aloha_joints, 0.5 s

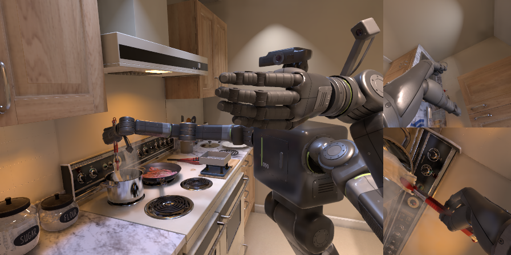R joints 87 45 -72 61 15 -82 -17, 610 -580 320, -19 -93 -30, 97 -12 -22, 8, tips 22 36 122, 21 61 125, 4 57 123, -12 54 120, -27 57 108. L joints 46 63 18 132 50 -82 131, 395 371 578, 83 -53 17, -55 -83 11, 96, tips 15 12 123, 21 -106 124, 4 -106 125, -13 -107 122, -28 -104 102. Torso joints 393. Base. Camera 550 687 567, -26 -95 -16, -96 27 -4
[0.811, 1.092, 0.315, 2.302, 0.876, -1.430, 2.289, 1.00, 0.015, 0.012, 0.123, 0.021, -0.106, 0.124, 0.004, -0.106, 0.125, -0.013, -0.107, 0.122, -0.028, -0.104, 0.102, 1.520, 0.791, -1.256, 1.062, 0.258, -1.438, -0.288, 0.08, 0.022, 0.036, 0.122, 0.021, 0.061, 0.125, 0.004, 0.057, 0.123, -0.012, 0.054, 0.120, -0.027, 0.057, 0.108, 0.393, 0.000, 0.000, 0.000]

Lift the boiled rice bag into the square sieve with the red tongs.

[0.809, 1.091, 0.316, 2.302, 0.876, -1.430, 2.288, 1.00, 0.015, 0.012, 0.123, 0.021, -0.106, 0.124, 0.004, -0.106, 0.125, -0.013, -0.107, 0.122, -0.028, -0.104, 0.102, 1.648, 0.830, -1.260, 1.165, 0.274, -1.530, -0.330, 0.00, 0.020, 0.074, 0.100, 0.020, 0.033, 0.112, 0.005, 0.045, 0.117, -0.012, 0.052, 0.118, -0.027, 0.056, 0.108, 0.393, 0.000, 0.000, 0.000]
